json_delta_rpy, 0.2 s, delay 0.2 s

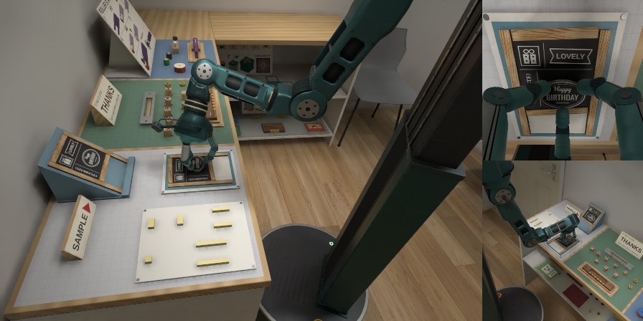R 448 147 888, 0 0 -100, -2 -100 0, 38, tips 0 -26 152, 25 14 152, -24 14 153. Base. Camera 152 683 1456, 21 -70 -68, -94 -35 7

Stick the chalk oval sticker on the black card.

{"arm": {"grip": 0.16}}
